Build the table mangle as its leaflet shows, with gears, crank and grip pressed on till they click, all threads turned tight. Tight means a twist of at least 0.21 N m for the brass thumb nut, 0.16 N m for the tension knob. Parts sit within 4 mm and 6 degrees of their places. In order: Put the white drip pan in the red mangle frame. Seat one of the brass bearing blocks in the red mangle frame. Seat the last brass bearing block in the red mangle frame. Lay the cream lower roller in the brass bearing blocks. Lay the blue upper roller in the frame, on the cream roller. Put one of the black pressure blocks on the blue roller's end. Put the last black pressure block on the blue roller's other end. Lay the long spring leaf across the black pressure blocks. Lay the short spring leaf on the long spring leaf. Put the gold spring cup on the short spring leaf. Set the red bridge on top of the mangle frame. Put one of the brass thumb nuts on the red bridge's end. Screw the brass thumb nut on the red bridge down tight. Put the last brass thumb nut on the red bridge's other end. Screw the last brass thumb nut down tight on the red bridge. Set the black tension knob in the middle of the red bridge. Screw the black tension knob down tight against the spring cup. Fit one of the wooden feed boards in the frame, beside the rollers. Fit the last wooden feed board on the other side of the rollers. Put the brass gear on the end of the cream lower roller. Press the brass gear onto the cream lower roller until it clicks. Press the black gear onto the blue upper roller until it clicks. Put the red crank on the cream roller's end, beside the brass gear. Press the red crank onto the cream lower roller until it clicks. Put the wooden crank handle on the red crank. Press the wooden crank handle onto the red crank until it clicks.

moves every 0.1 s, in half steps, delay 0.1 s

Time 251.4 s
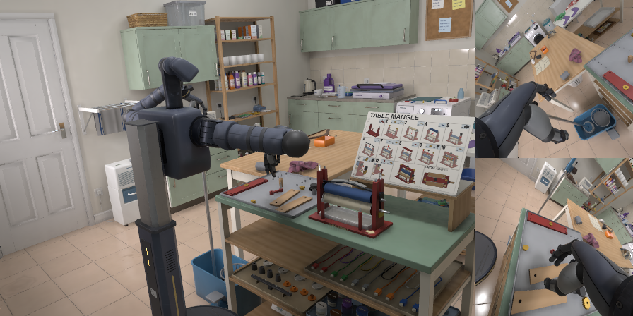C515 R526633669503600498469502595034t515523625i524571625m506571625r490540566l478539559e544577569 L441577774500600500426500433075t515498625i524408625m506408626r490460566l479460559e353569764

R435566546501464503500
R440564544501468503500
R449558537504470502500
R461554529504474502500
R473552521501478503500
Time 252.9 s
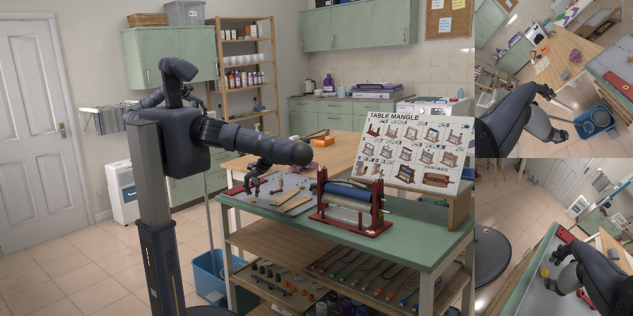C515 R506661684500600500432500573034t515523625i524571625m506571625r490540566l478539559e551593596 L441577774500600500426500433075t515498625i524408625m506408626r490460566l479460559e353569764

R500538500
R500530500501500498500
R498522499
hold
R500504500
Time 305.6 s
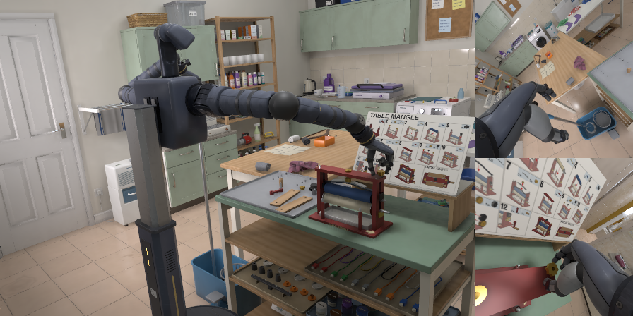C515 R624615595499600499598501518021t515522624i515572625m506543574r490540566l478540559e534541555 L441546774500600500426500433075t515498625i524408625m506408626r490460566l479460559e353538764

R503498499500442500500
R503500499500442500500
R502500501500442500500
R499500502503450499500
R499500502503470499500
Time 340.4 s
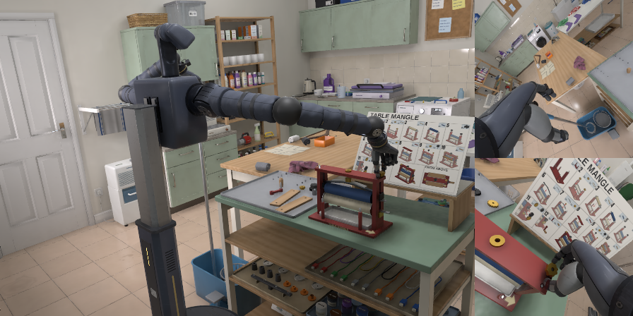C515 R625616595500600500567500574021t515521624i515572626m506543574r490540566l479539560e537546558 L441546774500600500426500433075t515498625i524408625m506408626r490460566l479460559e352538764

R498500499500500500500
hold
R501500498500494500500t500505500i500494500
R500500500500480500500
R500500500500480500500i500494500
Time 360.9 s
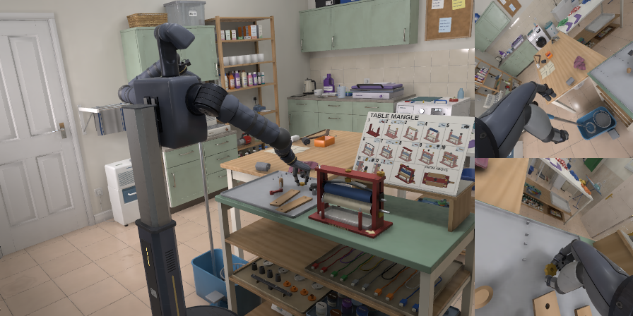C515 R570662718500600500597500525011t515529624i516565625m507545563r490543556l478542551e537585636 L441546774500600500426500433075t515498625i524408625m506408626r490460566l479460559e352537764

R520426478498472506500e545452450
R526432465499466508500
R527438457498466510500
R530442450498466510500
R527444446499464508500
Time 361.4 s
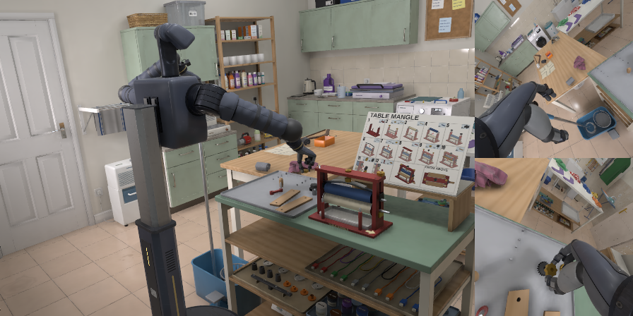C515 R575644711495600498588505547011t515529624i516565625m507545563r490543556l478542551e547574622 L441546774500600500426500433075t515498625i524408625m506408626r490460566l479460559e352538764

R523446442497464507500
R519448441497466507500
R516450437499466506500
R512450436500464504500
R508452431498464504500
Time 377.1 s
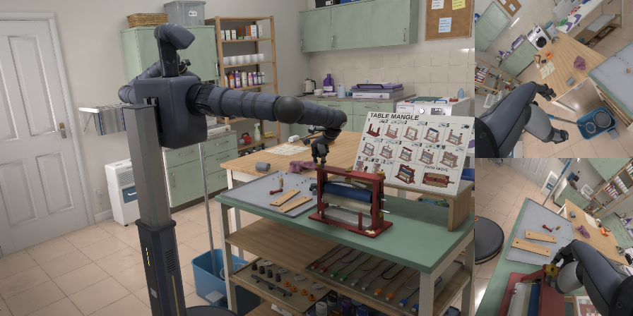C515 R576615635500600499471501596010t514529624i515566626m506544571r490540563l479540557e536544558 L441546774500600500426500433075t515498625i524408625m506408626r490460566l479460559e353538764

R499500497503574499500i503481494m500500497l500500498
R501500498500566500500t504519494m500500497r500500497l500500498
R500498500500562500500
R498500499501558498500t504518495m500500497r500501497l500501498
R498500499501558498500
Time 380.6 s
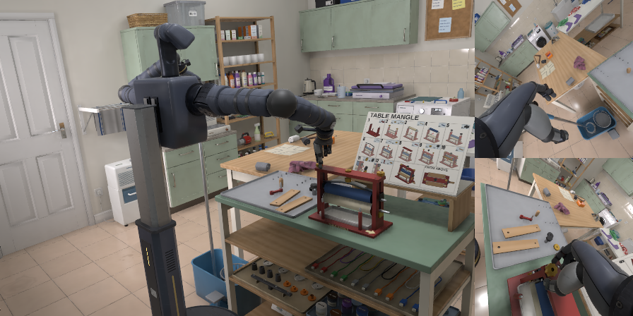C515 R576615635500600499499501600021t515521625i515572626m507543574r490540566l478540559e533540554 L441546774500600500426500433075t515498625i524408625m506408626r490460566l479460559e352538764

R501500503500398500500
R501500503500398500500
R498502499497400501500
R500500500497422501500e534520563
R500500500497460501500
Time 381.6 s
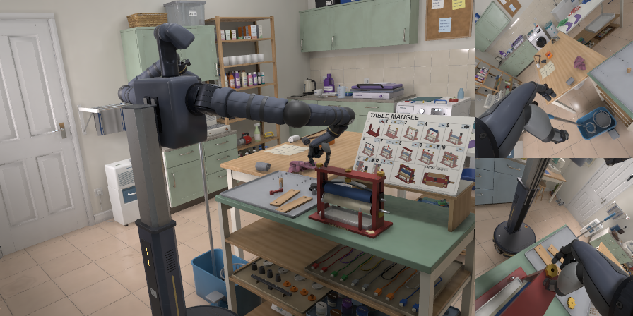C515 R576615635500600500410500544021t515521625i515572626m507543574r490540566l478540559e546552574 L441546774500600500426500433075t515498625i524408625m506408626r490460566l479460559e352538764

R500500500500496500500t500506500
Rt500506500i500494500
R500500500500510500500t500506500i500494500
R500500500501546498500t500505500i500497500
R500500500501580498500t500504499i500495499
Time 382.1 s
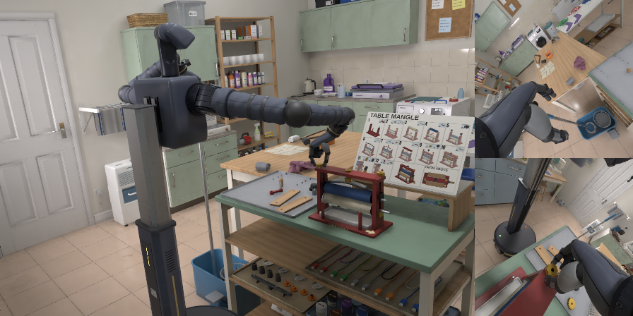C515 R576615635500600500411500545013t515527625i515567626m507543574r490540566l478540559e546552574 L441546774500600500426500433075t515498625i524408625m506408626r490460566l479460559e352538764

R499500497500598500500t501511496i501488496m500500498r500500498l501500498
R499500497500602500500t502518494i502482494m500500497r500500497
R501500498501602498500t503519494i503481493m500500497l501500497
R500498500501598498500m500500497r500500497
R500498500503586499500m500500497r500500497l500500498
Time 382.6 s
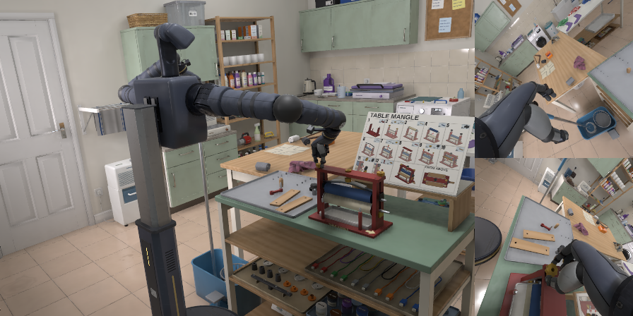C515 R576615635500600499475501597010t514529624i515565625m507544571r490540564l479540557e536543557 L441546774500600500426500433075t515498625i524408625m506408626r490460566l479460559e352538764

R499498497503572499500m500500497r500500497l500500498
R499498497501564498500m500500497r500500497l500501498
R500500500500560500500
R500498500500558500500t503517495m500500497r500501497l500501498
R498498499501556498500
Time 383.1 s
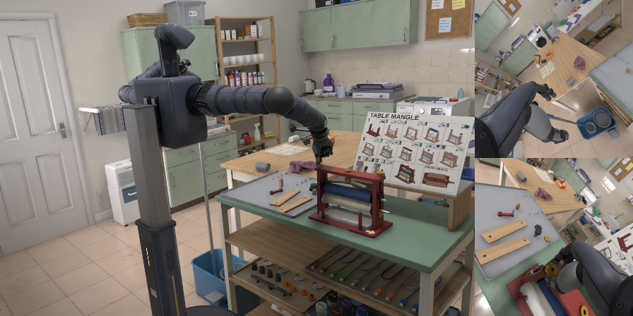C515 R576615635500600499541501591010t515529624i516565625m507544567r490540560l479540554e529536550 L441546774500600500426500433075t515498625i524408625m506408626r490460566l479460559e352538764

R498498499501558498500m500500497l500501498
R500498500500562500500m500501498r500501499
R500498500500568500500
R500498500501574498500
R500498500501586498500r499501499l500500499
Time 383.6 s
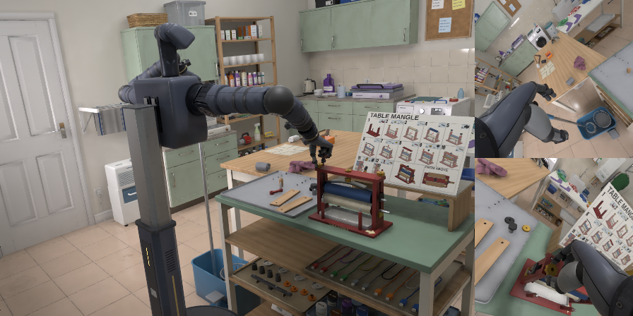C515 R576615635500600500583501555011t515529624i515565625m507544563r490541557l478542552e530537551 L441546774500600500426500433075t515498625i524408625m506408626r490460566l479460559e352538764

R500498500500598500500
R502498501498602499500e551554563
R502498501498600499500t501511497i501489497
R502498501498600499500t500502500i500498500
R500498500498586499500t501500500i500502500
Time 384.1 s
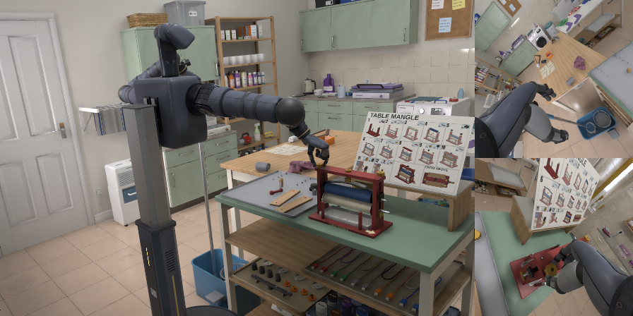C515 R576615635500600500596500472012t515528624i515565625m507545563r490542556l478542551e540549564 L441546774500600500426500433075t515498625i524408625m506408626r490460566l479460559e352538764

R500498500497550501500t501499500i500503500
R500500500499504502500t501498500i500504500
R498500499499452502500t501496499i500505500m500500502r500500502l500500501
R499502497499414502500t501496499i500503500m500499506l500499503
R499500497499400502500t500497500i500502500m500498507r500498506l501498506
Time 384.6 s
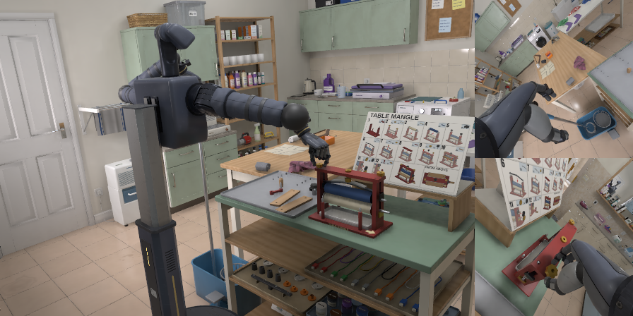C515 R576615635500600500586500449018t515524625i515570625m507545563r490542556l478542551e543553569 L441546774500600500426500433075t515498625i524408625m506408626r490460566l479460559e352538764

R496500498500398500500m499499507r500499504l501499503
R498500499502398501500m499500505
R498500499501402503500r500500502l501499503
R498500499502414501500
R500500500502422501500m500500501r500500502
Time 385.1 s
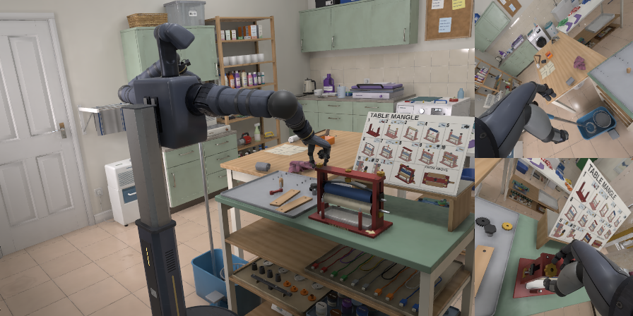C515 R576615635500600499593501538021t515521625i515572625m506543573r490541562l479540556e532539553 L441546774500600500426500433075t515498625i524408625m506408626r490460566l479460559e352538764

R500500500502430501500r500500502l500500502
R502500501502438501500r500500502
R503498499502442501500m500501501r500500502
R503498499502444501500
R500500500500442500500
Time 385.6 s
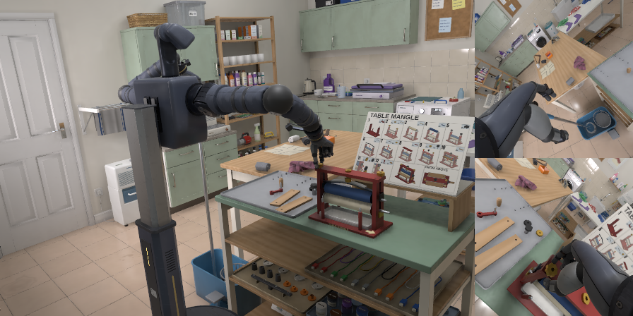C515 R576615635500600499552501585021t515521625i515572625m506543574r490541565l479539559e529536550 L441546774500600500426500433075t515498625i524408625m506408626r490460566l479460559e352538764

R499500502500440500500
R499500502502438501500
R500500500502428501500
R500500500500412500500
R501498503500402500500e545542552
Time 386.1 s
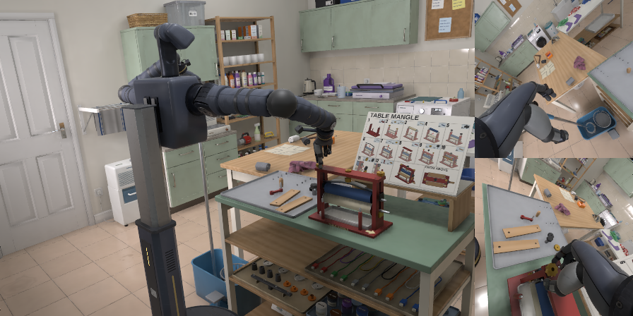C515 R576615635500600499497501600022t515521625i515572625m506544574r490541566l479539560e533540554 L441546774500600500426500433075t515498625i524408625m506408626r490460566l479460559e352538764

R499500502499400502500
R501498503499398502500
R500502500499398502500
R500500500498424499500
R500500500498466499500
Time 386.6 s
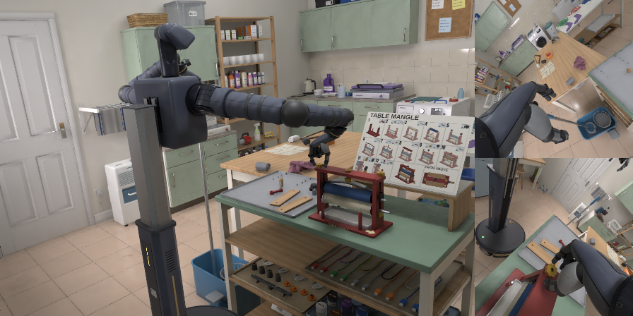C515 R576615635500600501418499558022t515521625i515572625m506544574r490541566l479539560e544551571 L441546774500600500426500433075t515498625i524408625m506408626r490460566l479460559e353538764

R499500497
hold
R499500497498500499500
hold
Rt500506500i500496500
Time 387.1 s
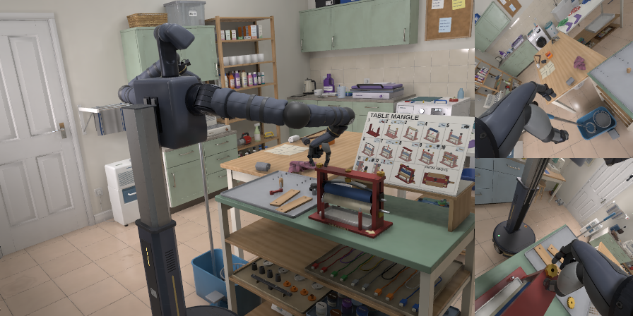C515 R576615635500600500411500545022t515521625i515572625m506544574r490541566l479539560e546553574 L441546774500600500426500433075t515498625i524408625m506408626r490460566l479460559e353538764

R500500500500496500500
R500500500500494500500i500495500
R500500500500498500500t500505500i500495500
R500500500500512500500t500505500i500495500
R500500500500550500500t500501500i500499500
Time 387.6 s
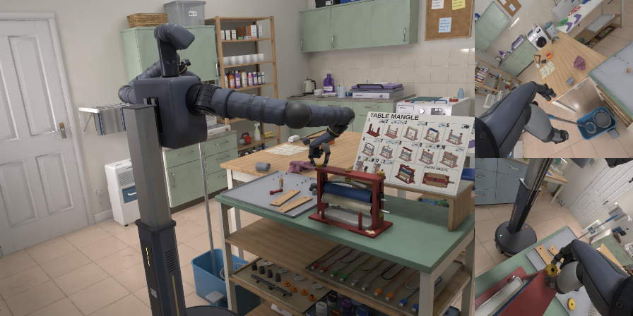C515 R576615635500600500410500543013t515527625i516567626m506544574r490541566l479539560e546553575 L441546774500600500426500433075t515498625i524408625m506408626r490460566l479460559e353538764

R500500500500584500500t500508498i500493498m500500499r500500499l500500499
R499500497501598498500t502515495i502486495m500500497r500500497l501500497
R499500497501600498500t502519494i502481494
R498498499501602498500t503518494m500500497r500500497
R498498499503598499500i503481494m500500497r500500497l501500497
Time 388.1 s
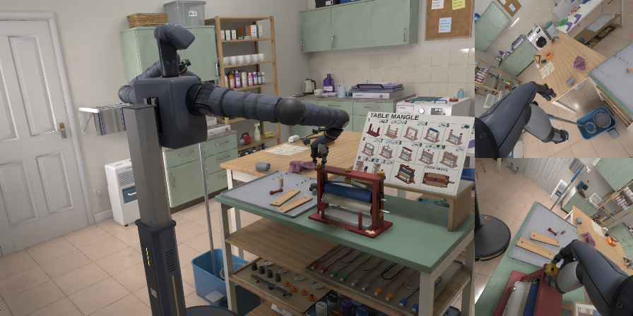C515 R576616635500600499458501591011t514529624i515566625m506544572r490541563l479539557e538546560 L441546774500600500426500433075t515498625i524408625m506408626r490460566l479460559e353538764

R500498500503584499500m500500497
R498500499500570500500m500500497r500500497
R498500499500564500500m500500497r500501497l500500498
R498498499501560498500
R498498499501558498500m500500497r500501497l500501498
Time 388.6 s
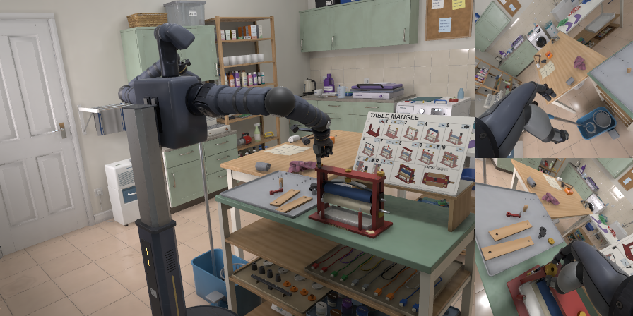C515 R576616635500600499532501595011t515529624i516566625m506544567r490540559l479539554e530537551 L441546774500600500426500433075t515498625i524408625m506408626r490460566l479460559e353538764

R498498499500556500500
R498500499500558500500m500500497r500501498l500501499
R500500500500564500500
R499498502499568497500
R500498500499576497500t504518495m500501499r499501499l500501499
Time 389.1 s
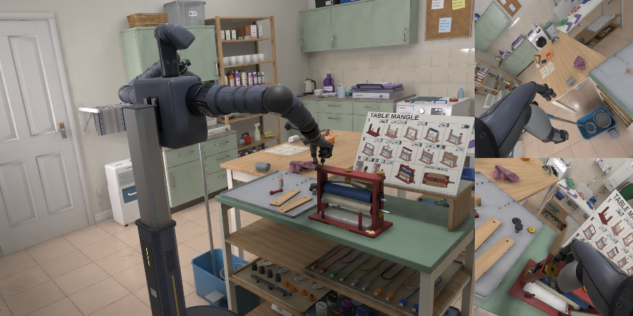C515 R576616635499600500576501565011t515529624i516566625m506544563r490542556l479540552e529536550 L441546774500600500426500433075t515498625i524408625m506408626r490460566l479460559e353538764

R500498500500588500500
R501498503500598500500e545548548
R501498503498602499500
R501498503498600499500t501510497i501490497
R501500503498600499500t500502500i500499500
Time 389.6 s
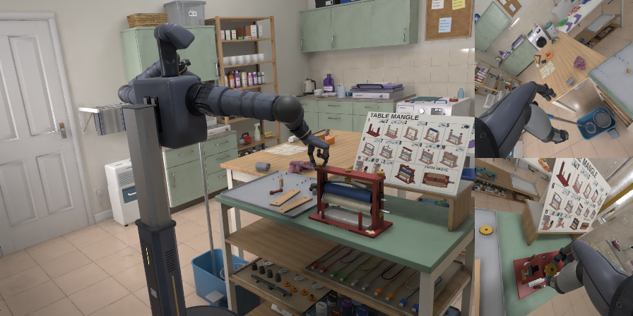C515 R576616635500600501599500488012t516528624i516565625m506545562r490543556l478541551e538546560 L441546774500600500426500433075t515498625i524408625m506408626r490460566l479460559e352537764

R499498502498584499500t500499500i500502500
R500498500497548501500t501499500i500503500e520518539
R500500500497498501500t502498500i500504500
R499500497497446501500t502496499i500505500m500499502r500499502l500499501
R497500497499412502500t501495499i500503500m500499507r500499504l500499504
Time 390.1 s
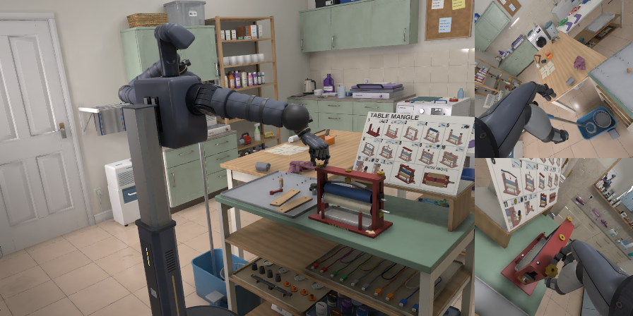C515 R576615635501600500580499440017t515525625i516568625m506545562r490543556l478541551e544554572 L441547774500600500426500433075t515498625i524408625m506408626r490460566l479460559e352538764

R497500497499400502500t500497500i499501500m500498507l501497504
R499500497500398500500i499500500m500499507r500499506l501499505
R500500500502398501500m500500505
R499500502501404503500r500500503l500501503
R500500500500414500500r500500502l500500502
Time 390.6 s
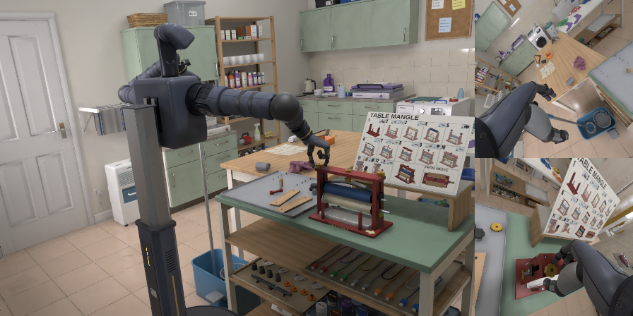C515 R576616635500600499597500523021t516521625i515572625m506543572r490541563l478539557e534542555 L441546774500600500426500433075t515498625i524408625m506408626r490460566l479460559e352538764

R499500497502422501500m500500502r500500502
R499500497502432501500l501500501
R502498501502440501500r500500501l501500501
R503498499502442501500r500499501
R502498501502444501500
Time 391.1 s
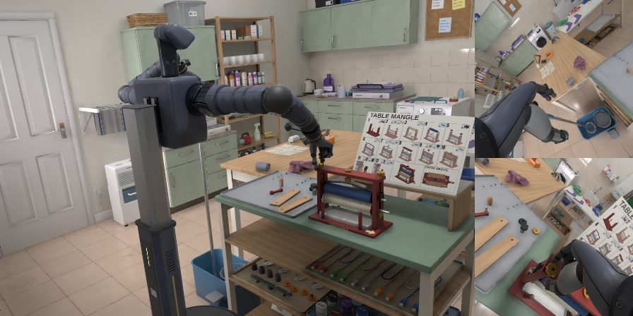C515 R576616635500600499560501580021t516521625i515572625m506543574r490541565l479539559e529536550 L441546774500600500426500433075t515498625i524408625m506408626r490460566l479460559e352538764

R502500501500442500500
R500500500500440500500
R499500502502438501500
R499498502502426501500
R499500502500410500500
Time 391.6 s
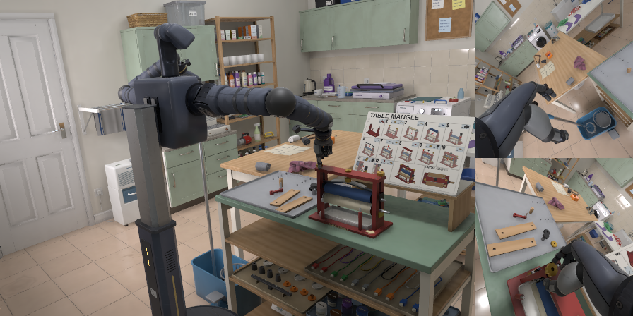C515 R576616635500600499511501599021t516521625i515572625m506543574r490540566l479539559e532539552 L441546774500600500426500433075t515498625i524408625m506408626r490460566l479460559e352538764

R499500502500402500500
R499500502499398502500e547540564
R500500500499398502500
R502498501498400499500
R500502500497428501500
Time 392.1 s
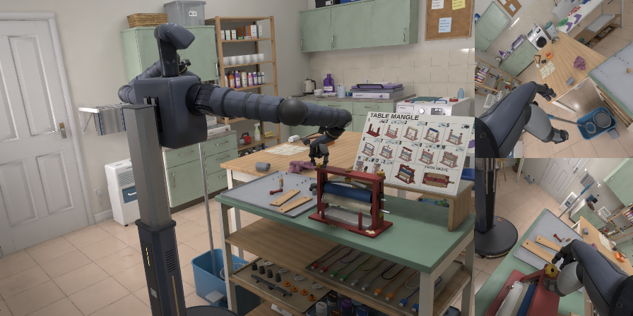C515 R576615635500600501429500571021t516521625i515572625m506543574r490540566l479539559e542549567 L441546774500600500426500433075t515498625i524408625m506408626r490460566l479460559e352538764

R500500500497468501500
R499500497
hold
hold
hold
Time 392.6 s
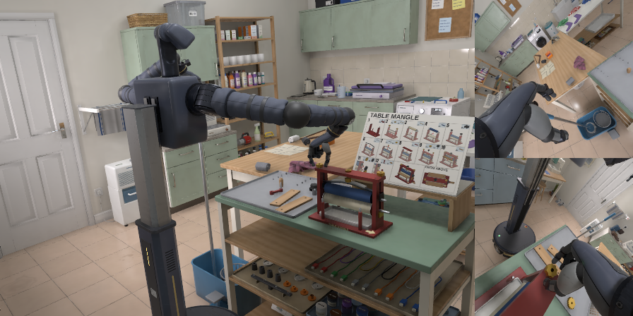C515 R576615635500600500410500544021t516521625i515572625m506543574r490540566l479539559e546553574 L441546774500600500426500433075t515498625i524408625m506408626r490460566l479460559e352538764

R500500500500486500500t500506500i500495500
R500500500500474500500
Ri500495500
R500500500498504499500t499505500i500495500
R500502500498546499500t499505500i500495500
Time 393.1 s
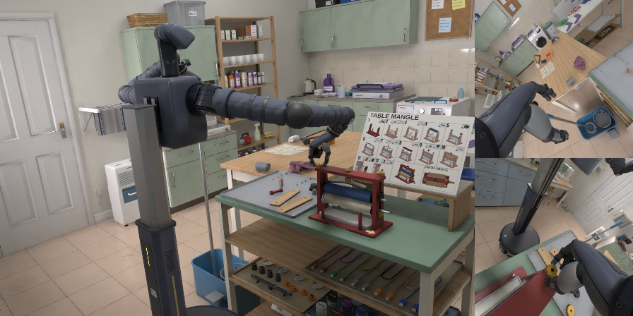C515 R576615635500600500406500534014t516526625i515567626m506543574r490540566l479539559e547553577 L441546774500600500426500433075t515498625i524408625m506408626r490460566l479460559e352538764

R498502499501584498500t500503499i500497499
R499500497503600499500t501509497i501490497m500501498r500501498l500500499
R499498497503604499500t503516495i502484495m500500497r500500497l500500497
R501498498500604500500t504519494i503482494m500500497l501500497
R500498500500602500500i503481494m500500497r500500497
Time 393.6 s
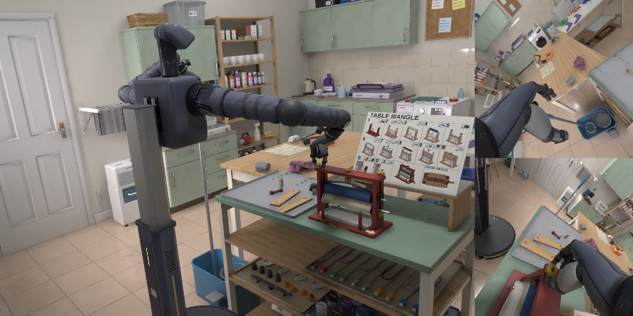C515 R576616635500600499450501587011t514529624i515566625m506544573r490540564l479539558e539547562 L441546774500600500426500433075t515498625i524408625m506408626r490460566l479460559e352538764

R498498499501590498500m500500497r500500497l501501498
R499498497501576498500m500500497l500500498
R499498497501568498500m500500497r500500497l500500498
R498498499501564498500m500500497l500500498
R498498499503560499500
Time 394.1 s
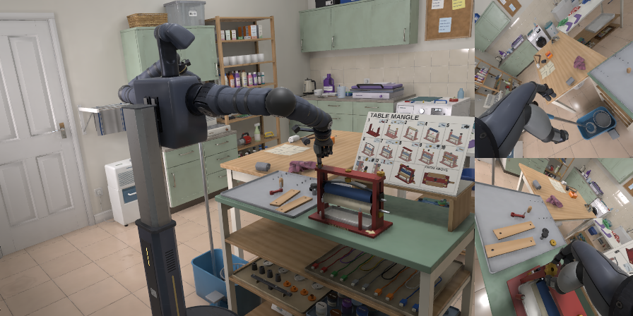C515 R576616635500600498526501597010t515529624i516566625m506544568r490540560l479539555e531537552 L441546774500600500426500433075t515498625i524408625m506408626r490460566l479460559e352538764

R498498499503556499500m500500497r500501498l500501498
R498498499500556500500
R498498499500562500500
R499498502500566500500m500501498r500501498l500501499
R499498502500572500500
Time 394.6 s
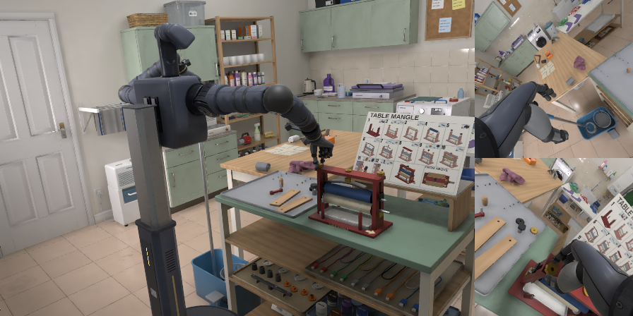C515 R576616635500600500572501569010t515529624i515566625m507544564r490541558l478540552e529536550 L441546774500600500426500433075t515498625i524408625m506408626r490460566l479460559e352538764

R500498500499584497500
R500498500499596497500r500502499
R501498503500604500500e549554558
R501498503500606500500t501513497i501487496r500501500
R502498501498604499500t500504499i500496499r500499500
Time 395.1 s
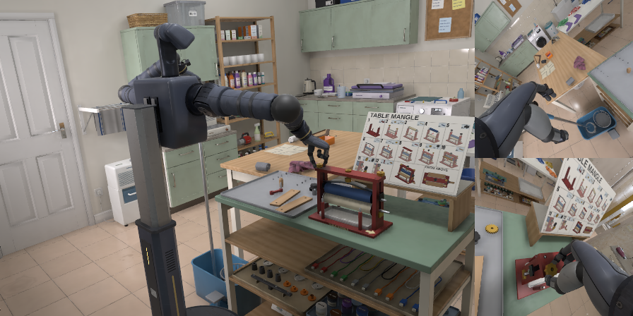C515 R576616635500600501600500496011t516529624i515565625m507545563r490543556l478541551e537545559 L441546774500600500426500433075t515498625i524408625m506408626r490460566l479460559e352538764

R500498500497594501500t501500500i500501500
R499498502497560501500t501499499i500503500r500499500
R499498502497516501500t502498500i501504500
R499500497497460501500t501497500i500505500m500500501r500500501
R498500495499420502500t500496500m500499505r500498503l500499504
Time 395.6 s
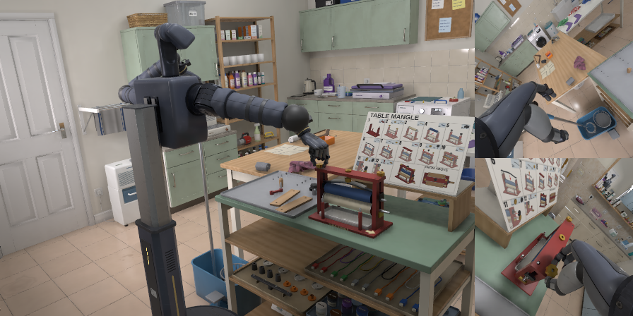C515 R576615636501600500578500438016t515526624i515568625m507545563r490542556l478541551e544555572 L441546774500600500426500433075t515498625i524408625m506408626r490460566l479460559e352538764

R497500497499402502500m500499506r500499506l500499503
R498500499499398502500m500500506r500499504l501498506
R498500499500398500500m500500506l501499504
R498500499502400501500m500500505r500500502l501499504
R498500499501410503500
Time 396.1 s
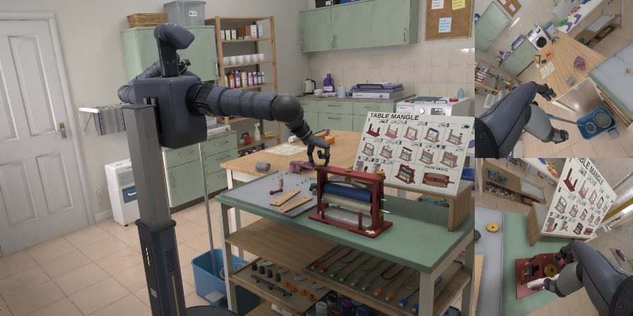C515 R576616635500600499599500517021t515522624i515572625m507544570r490540561l479539557e534543556 L441546774500600500426500433075t515498625i524408625m506408626r490460566l479460559e352538764

R498500499502420501500r500500502
R500500500502428501500m500500501r500500502l500500501
R503500499502436501500
R503498499502442501500r500500502
R502498501502444501500
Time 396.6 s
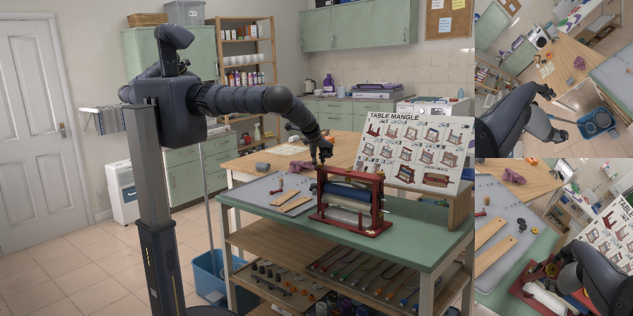C515 R576616635500600499562501578021t515522624i515572625m507543574r491540564l479539559e529536550 L441546774500600500426500433075t515498625i524408625m506408626r490460566l479460559e352538764

R502500501500444500500
R500500500500440500500
R497500501502438501500
R499500502502430501500
R499498502500416500500
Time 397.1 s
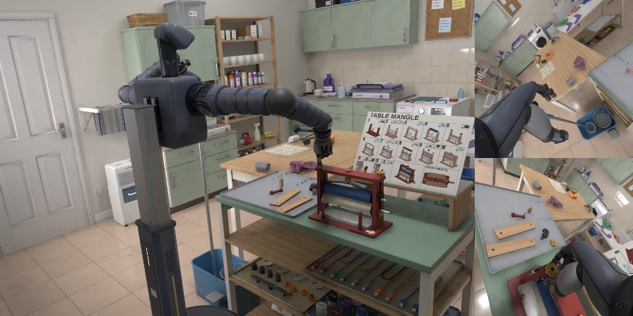C515 R576616635500600499514501599021t515522624i515572625m507543574r491540566l479539560e531538552 L441546774500600500426500433075t515498625i524408625m506408626r490460566l479460559e352538764

R499498502500404500500e542542549
R499500502500400500500
R502500501500398500500
R500502500499398502500
R500500500497418501500
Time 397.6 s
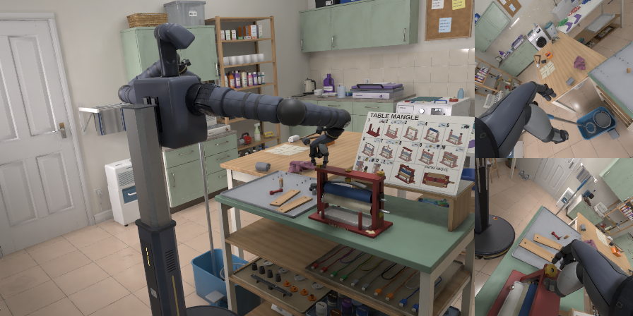C515 R576615635501600500433500575021t515522624i515572625m507543574r491540566l479539560e541549565 L441546774500600500426500433075t515498625i524408625m506408626r490460566l479460559e352538764

R500500500497458501500e519508537
R501500498498488499500
hold
hold
hold
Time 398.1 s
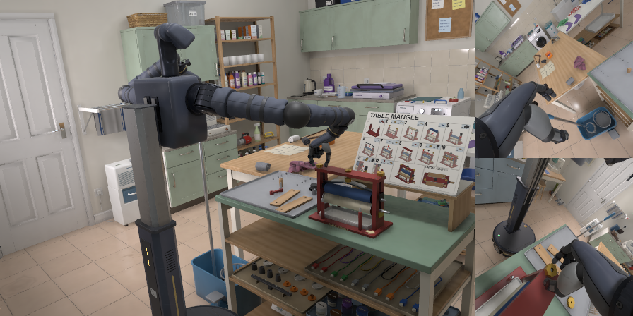C515 R576615635500600500411500545021t515522624i515572625m507543574r491540566l479539560e546552574 L441546774500600500426500433075t515498625i524408625m506408626r490460566l479460559e352537764

R500500500500494500500t500503500i500496500
R499500502500490500500t500504500i500495500
R499500502500496500500i500495500
R500500500498510499500t500503500i500495500
R499500497500546500500t500503500i500495500
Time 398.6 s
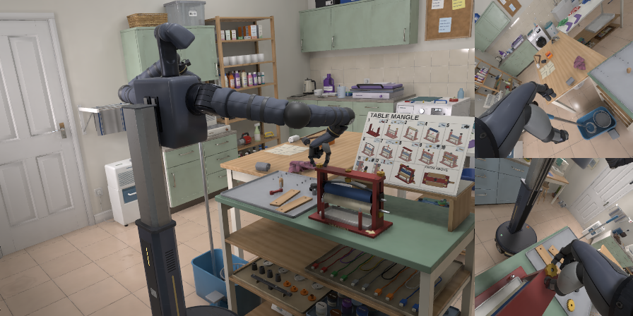C515 R576616635500600500409500541016t515525624i515568626m507543574r491540566l479539560e546553575 L441546774500600500426500433075t515498625i524408625m506408626r490460566l479460559e352537764

R498500499500582500500i500499500
R499500497500598500500t500501500i500496499
R501500498501600498500t501508498i501489497m500500498r499500499l500500498
R501500498501602498500t502515496i502482494m500500497r500500497
R501500498501600498500t502517495i503480493m500500497l501500497
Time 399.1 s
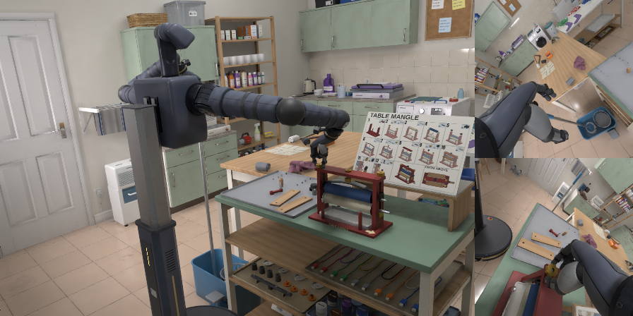C515 R576616635500600499456501590013t515527624i515566626m507544574r490540565l479539559e538546561 L441546774500600500426500433075t515498625i524408625m506408626r490460566l479460559e352537764

R501498498503586499500t502517495i503480493m500500497r500500497l501501497
R502498496503572499500i503481494m500500497r500500497
R502500496501566498500m500500497l500500498
R501500498501562498500m500500497r500500497l500500498
R499498497500558500500
